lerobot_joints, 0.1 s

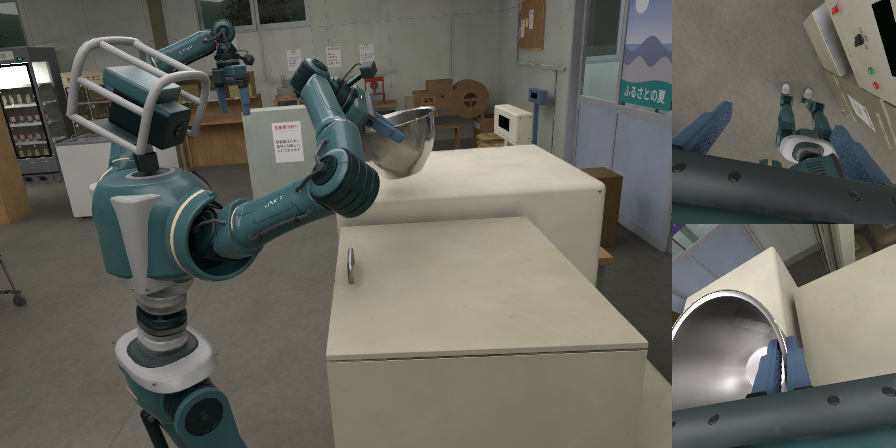R joints 152 66 -102 120 -101 106 -89, 406 -363 1418, 70 -41 -59, -66 -70 -29, 7. L joints 163 29 -133 75 -34 110 -148, 387 229 1452, 0 0 -100, 0 -100 0, 110. Torso joints 504. Camera -360 -1041 1589, 61 72 -33, 74 -67 -8
{"right_j1.pos": 151.6, "right_j2.pos": 66.4, "right_j3.pos": -102.0, "right_j4.pos": 120.0, "right_j5.pos": -101.2, "right_j6.pos": 105.8, "right_j7.pos": -88.5, "right_grip.pos": 7, "left_j1.pos": 162.6, "left_j2.pos": 28.7, "left_j3.pos": -132.9, "left_j4.pos": 75.0, "left_j5.pos": -34.5, "left_j6.pos": 110.1, "left_j7.pos": -148.1, "left_grip.pos": 100, "t1.pos": 503.8}

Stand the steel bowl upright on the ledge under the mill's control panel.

{"right_j1.pos": 151.3, "right_j2.pos": 59.8, "right_j3.pos": -100.2, "right_j4.pos": 120.5, "right_j5.pos": -96.5, "right_j6.pos": 103.8, "right_j7.pos": -83.3, "right_grip.pos": 0, "left_j1.pos": 162.6, "left_j2.pos": 28.8, "left_j3.pos": -132.9, "left_j4.pos": 75.1, "left_j5.pos": -34.5, "left_j6.pos": 110.1, "left_j7.pos": -148.1, "left_grip.pos": 100, "t1.pos": 503.9}
